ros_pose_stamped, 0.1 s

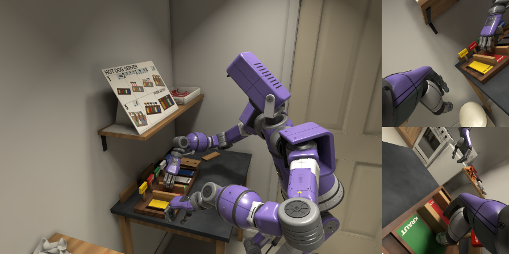R 522 -205 75, 25 -6 -97, 26 96 1, 46, tips 15 17 125, 21 77 126, 4 77 126, -13 78 122. L 505 147 142, 22 -13 -97, -84 48 -26, 25, tips 15 -27 124, 21 -67 125, 4 -67 126, -13 -67 122. Base. Camera 523 907 792, -9 -94 -34, -99 11 -2
right_pose: {position: {x: 0.5221, y: -0.2049, z: 0.0749}, orientation: {x: 0.132, y: 0.983, z: -0.014, w: 0.128}}
right_gripper: {position: 0.0455}
right_thumb: {thumb_x: 0.0152, thumb_y: 0.0169, thumb_z: 0.1248}
right_index: {index_x: 0.0209, index_y: 0.0773, index_z: 0.1255}
right_middle: {middle_x: 0.0037, middle_y: 0.0775, middle_z: 0.1259}
right_ring: {ring_x: -0.0128, ring_y: 0.0778, ring_z: 0.1220}
left_pose: {position: {x: 0.5047, y: 0.1469, z: 0.1424}, orientation: {x: -0.495, y: 0.859, z: -0.114, w: 0.063}}
left_gripper: {position: 0.0249}
left_thumb: {thumb_x: 0.0149, thumb_y: -0.0268, thumb_z: 0.1243}
left_index: {index_x: 0.0212, index_y: -0.0667, index_z: 0.1253}
left_middle: {middle_x: 0.0036, middle_y: -0.0665, middle_z: 0.1256}
left_ring: {ring_x: -0.0127, ring_y: -0.0670, ring_z: 0.1217}
base: {forward: 0.0000, left: 0.0000, turn_left: 0.000}

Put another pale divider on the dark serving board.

right_pose: {position: {x: 0.5104, y: -0.2176, z: 0.0948}, orientation: {x: 0.149, y: 0.982, z: -0.015, w: 0.119}}
right_gripper: {position: 0.0697}
right_thumb: {thumb_x: 0.0152, thumb_y: 0.0047, thumb_z: 0.1248}
right_index: {index_x: 0.0209, index_y: 0.0894, index_z: 0.1255}
right_middle: {middle_x: 0.0037, middle_y: 0.0895, middle_z: 0.1259}
right_ring: {ring_x: -0.0127, ring_y: 0.0898, ring_z: 0.1220}
left_pose: {position: {x: 0.5047, y: 0.1468, z: 0.1425}, orientation: {x: -0.495, y: 0.859, z: -0.114, w: 0.063}}
left_gripper: {position: 0.0252}
left_thumb: {thumb_x: 0.0149, thumb_y: -0.0266, thumb_z: 0.1243}
left_index: {index_x: 0.0212, index_y: -0.0662, index_z: 0.1251}
left_middle: {middle_x: 0.0037, middle_y: -0.0664, middle_z: 0.1255}
base: {forward: 0.0000, left: -0.0001, turn_left: 0.000}
